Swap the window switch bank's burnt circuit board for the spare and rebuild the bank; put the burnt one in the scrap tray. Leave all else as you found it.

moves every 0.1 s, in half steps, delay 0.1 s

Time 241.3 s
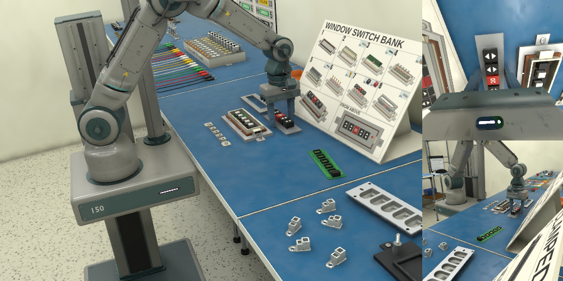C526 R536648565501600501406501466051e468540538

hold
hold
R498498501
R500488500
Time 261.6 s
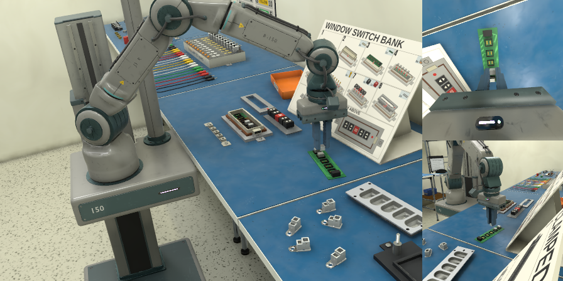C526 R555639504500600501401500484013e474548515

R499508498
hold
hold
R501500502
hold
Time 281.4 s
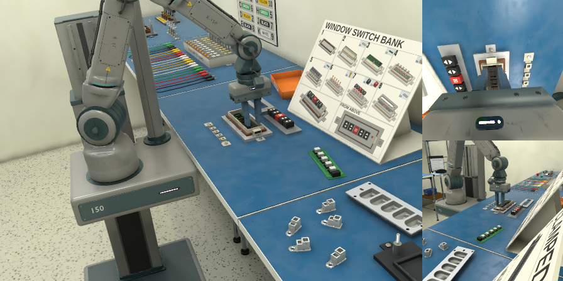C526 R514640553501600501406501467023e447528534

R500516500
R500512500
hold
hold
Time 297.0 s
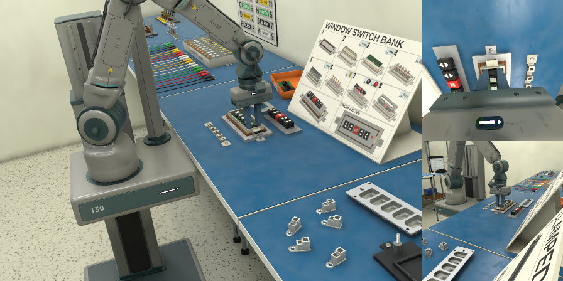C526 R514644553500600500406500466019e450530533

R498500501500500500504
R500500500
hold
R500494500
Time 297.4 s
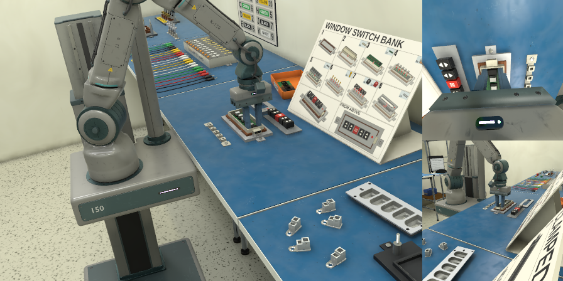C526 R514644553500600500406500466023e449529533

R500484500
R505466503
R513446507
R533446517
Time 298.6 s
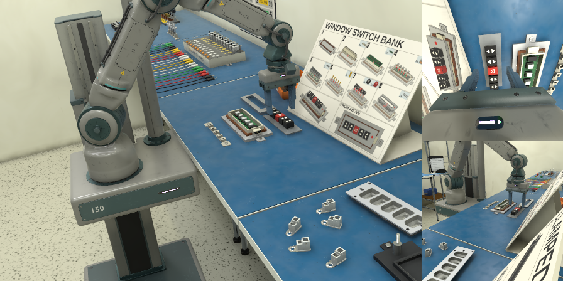C526 R536638565501600501406501466063e463537537

hold
hold
hold
hold
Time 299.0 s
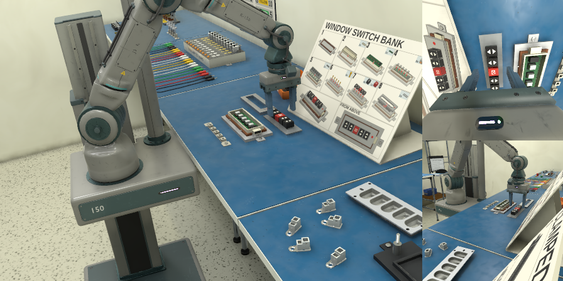C526 R536639565500600501406501466063e464538537

hold
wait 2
R497512499
R497526499
R498538501
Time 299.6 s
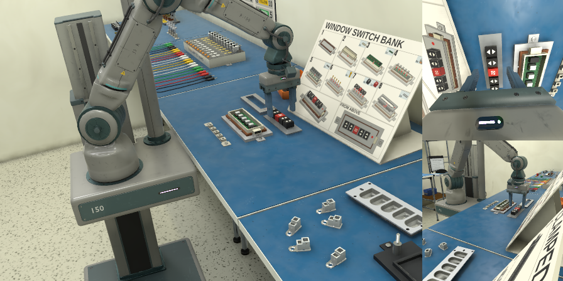C526 R536640565501600501406501466063e464538537

R500540500
R500532500
R499520498
hold
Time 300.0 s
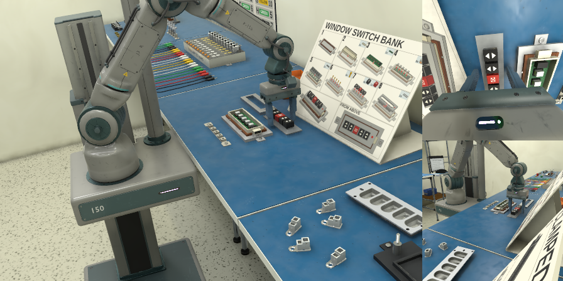C526 R536647565501600501406501466063e468540537

hold
hold
R500500500500500500478
hold
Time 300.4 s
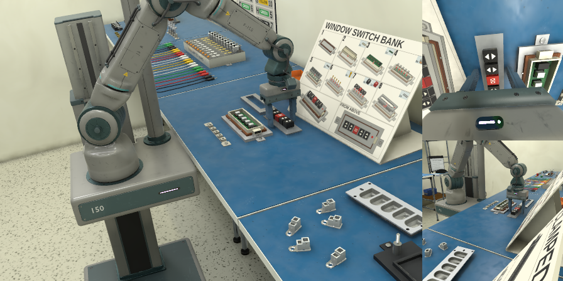C526 R536648565501600501406501466062e468540537

hold
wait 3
R498488501
R498474501
R492448502
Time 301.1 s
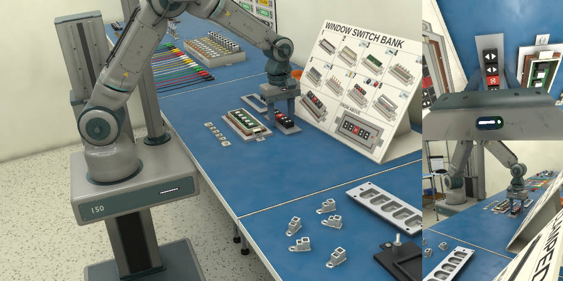C526 R536647565500600501406501466051e468540537

R482432502
R447440506
R413464510
R393484512
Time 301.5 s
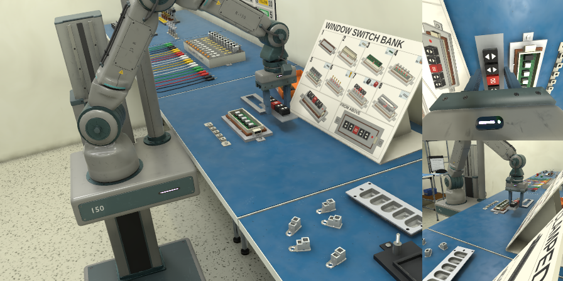C526 R532636565501600501406501466051e460535537

R395494512
R419512509
R447526506
R476528503
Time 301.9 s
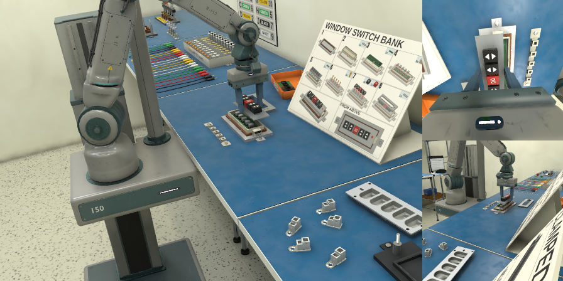C526 R512635567501600501406501466051e445528537

R490518501
hold
hold
hold
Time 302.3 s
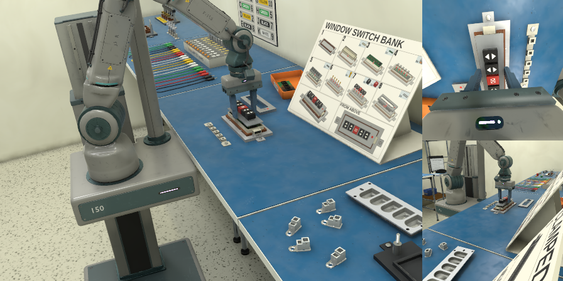C526 R509639568501600501406501466051e445528538

hold
R500500500
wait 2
R499506498
R499512498
R499518498
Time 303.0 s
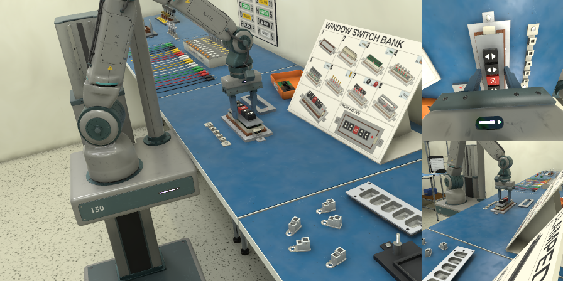C526 R509640568501600501406501466051e445528538

R498520501
R498518501
R498522501
R498524501
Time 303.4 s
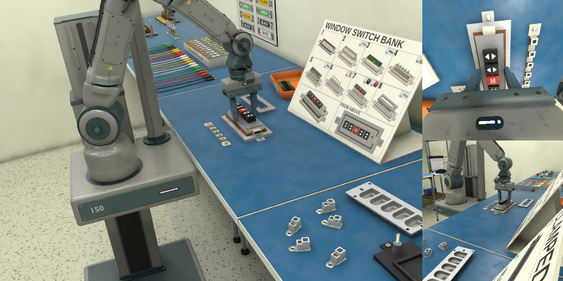C526 R509641568501600501406501466051e447528538

R499520498
R500514500
R500506500
R500502500
R500500500
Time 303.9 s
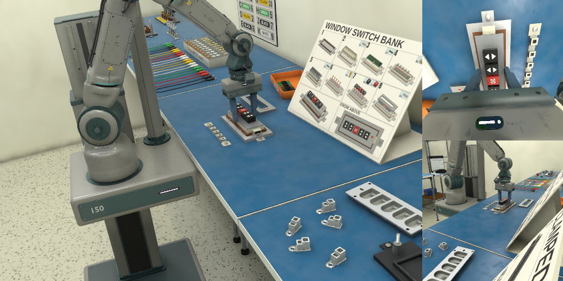C526 R509642568501600501406501466051e447528538

R500498500
hold
R500496500
hold
hold
R500500500
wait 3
R500500500500500500521
hold
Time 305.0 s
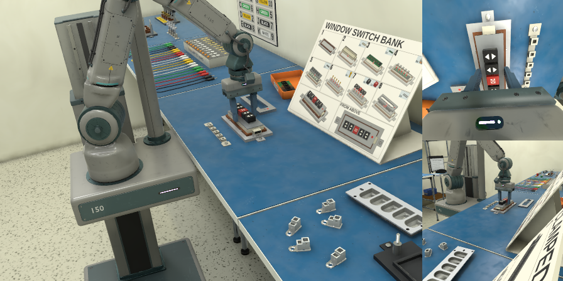C526 R509642568501600501406501466051e446528538

hold
hold
R500494500
R499480498
R502464508
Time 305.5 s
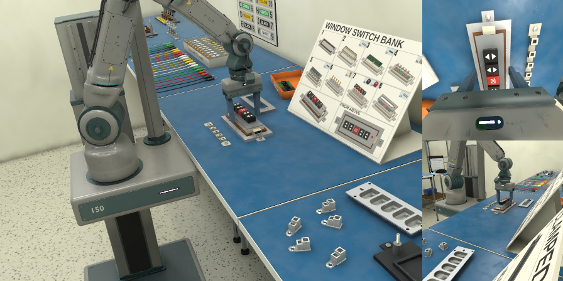C526 R509642568501600501406501466072e446528538

R509454529
R518456557
R527472586
R533488605
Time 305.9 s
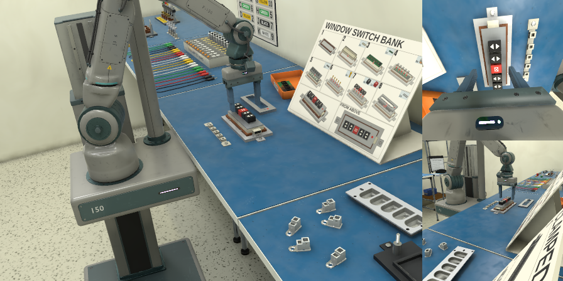C526 R510633573501600501406501466072e444528539

R538498614
R537502612
R535510606
R529522592
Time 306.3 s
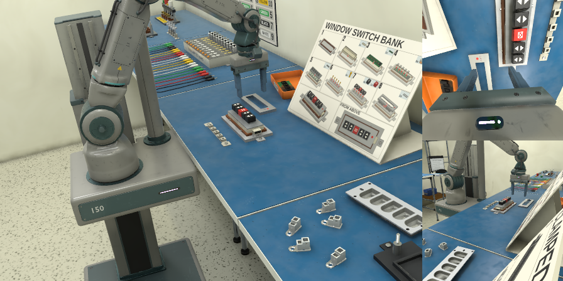C526 R517632595500600501406501466072e455533547

R517542555
R507550523
R501538502
R500518500
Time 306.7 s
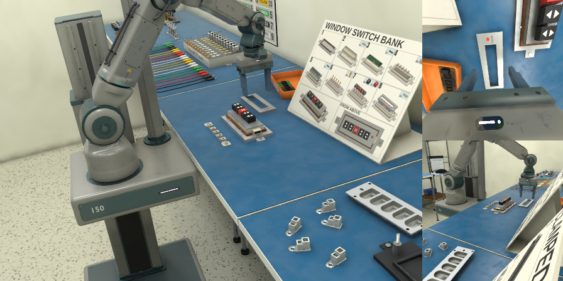C526 R521639607500600501406500466072e463540554

hold
hold
hold
hold
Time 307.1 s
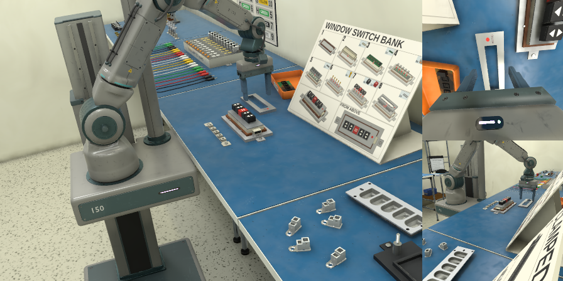C526 R521641607500600501406501466072e464541555

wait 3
R498510501
R498520501
R498528501
R500528500
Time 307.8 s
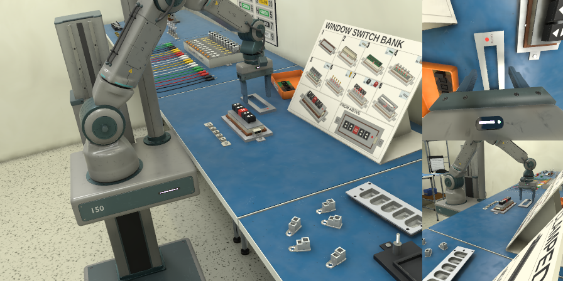C526 R521644607500600501406501466072e465541555

R500522500
R500514500
hold
hold
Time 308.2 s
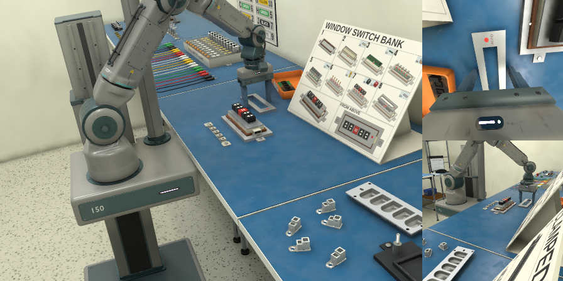C526 R521647608500600501406501466072e466543556

R500500500499500498476
hold
hold
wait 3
R500490500
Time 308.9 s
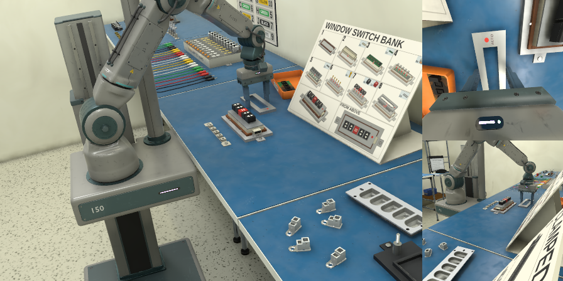C526 R521648608501600501406501466058e466542556

R500476500
R500454500
R498438494
R492426475
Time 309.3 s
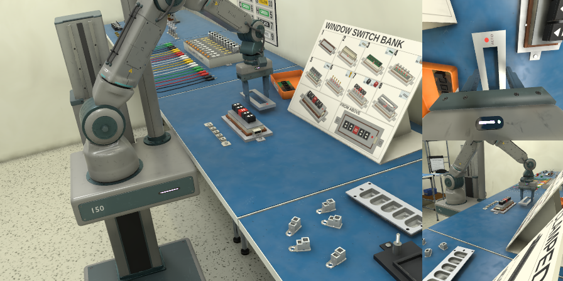C526 R521642608501600501406502466058e465541555

R485430450
R474452424501500502500
R470478409
R467494399
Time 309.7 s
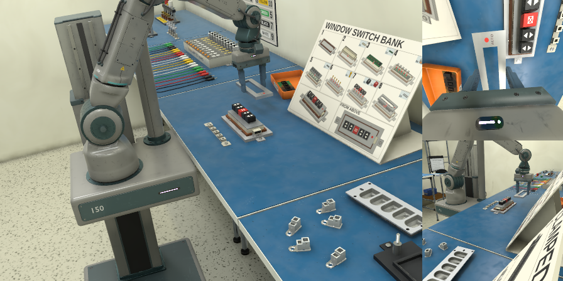C526 R517630597501600501406502466058e456534549

R468496397
R467496399
R469498407
R475510428
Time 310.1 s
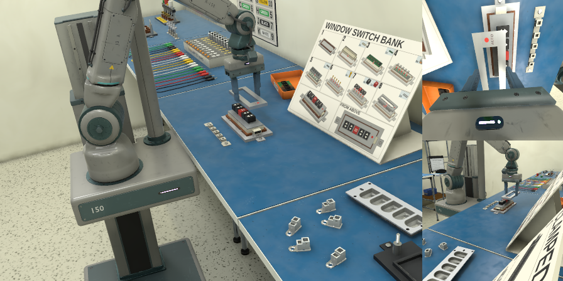C526 R511630576501600501406501466058e445528540

R485520452
R493522477
R498514492
hold
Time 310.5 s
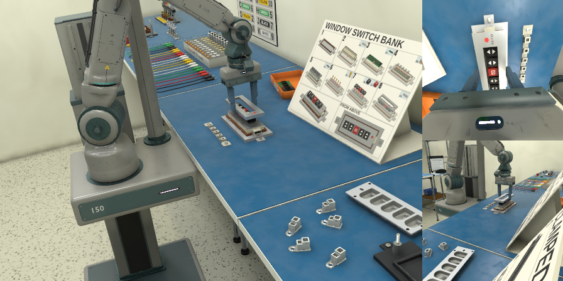C526 R508633568501600501406501466058e441526537

hold
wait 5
R498508501
R498516501
R498524501
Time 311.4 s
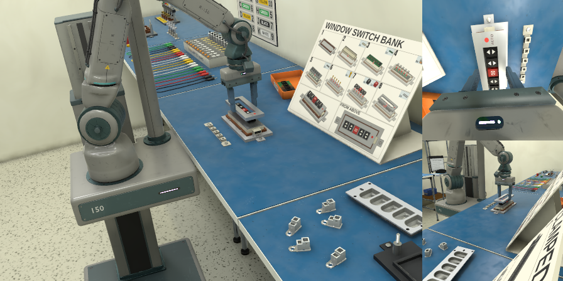C526 R508634568501600501406501466058e442527537

R500526500
R500526500
R500524500
R500522500
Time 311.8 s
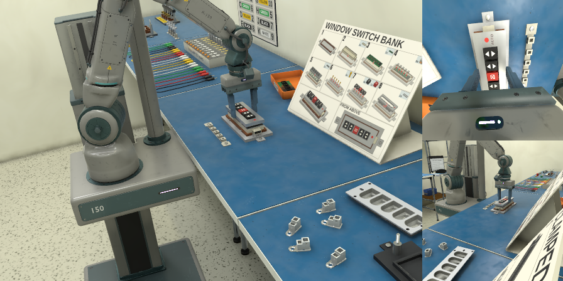C526 R508639568501600501406501466058e445528538

R500520500
R500520500
R500524500
hold
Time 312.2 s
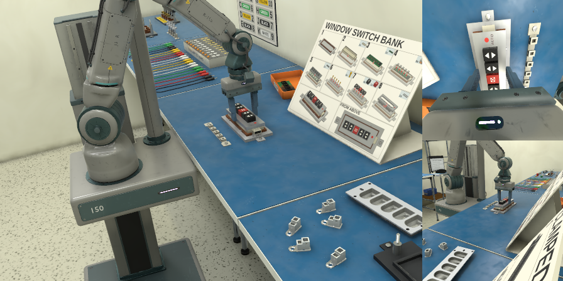C526 R508641568501600501406502466058e446528538

hold
R498514501
R498508501
R498504501
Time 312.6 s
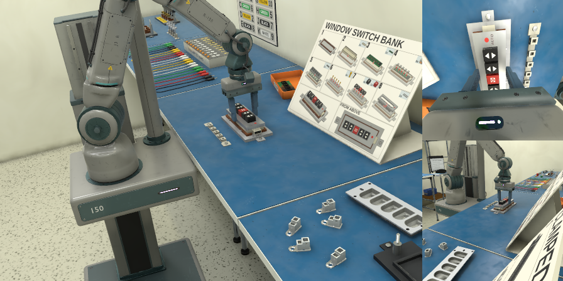C526 R508641568501600501406502466058e446528538

R500502500
R500500500
hold
R498498501
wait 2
R498498501500500500518
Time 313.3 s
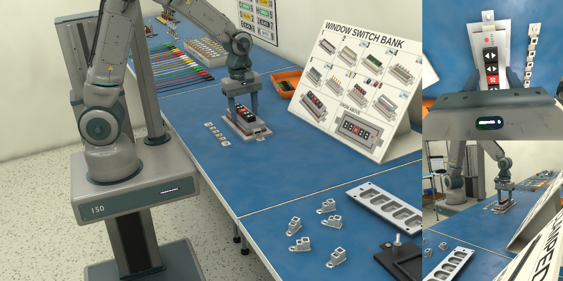C526 R508641568501600501406501466058e446528538

hold
hold
hold
R502494499
R500484500
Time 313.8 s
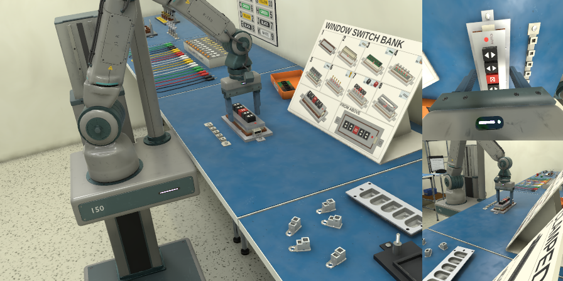C526 R508641568501600501406502466076e446528538

R500464500
R499440498
R499418498
R500406500
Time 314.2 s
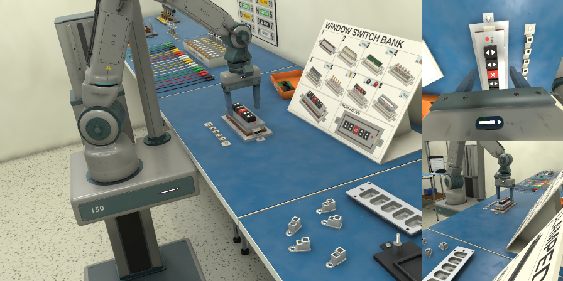C526 R508634568501600501406501466076e442527537

R501412502
R500428500
R500452500501500502500
R500472500
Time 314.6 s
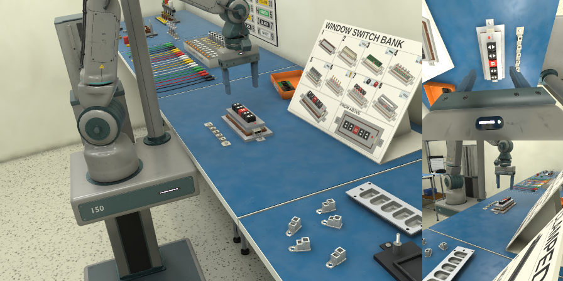C526 R508617568502600501406502466076e433524537

R502488499
hold
hold
hold
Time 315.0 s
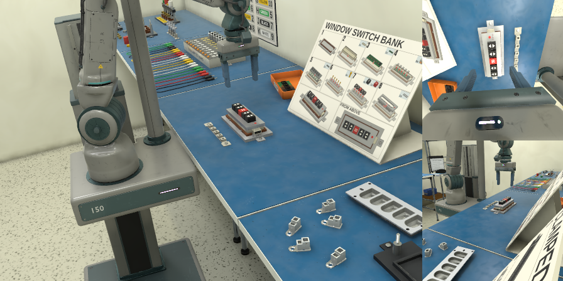C526 R508613568501600501406501466076e432524536

hold
hold
hold
hold
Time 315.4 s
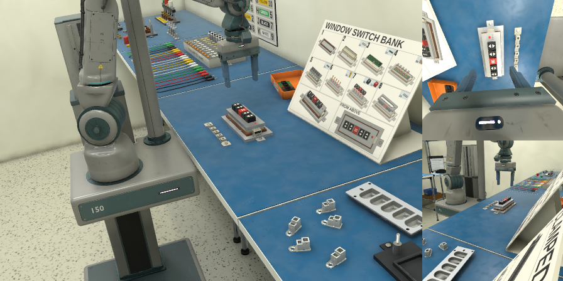C526 R508613568501600501406501466076e432524536

hold
hold
hold
hold
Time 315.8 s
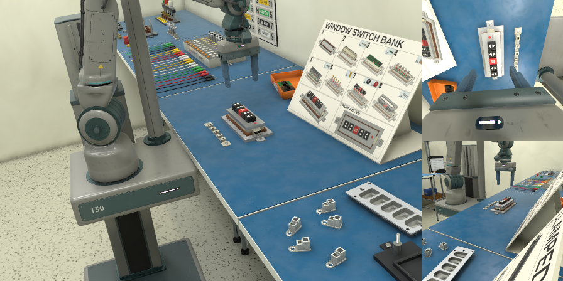C526 R508613568501600501406501466076e432524536

done
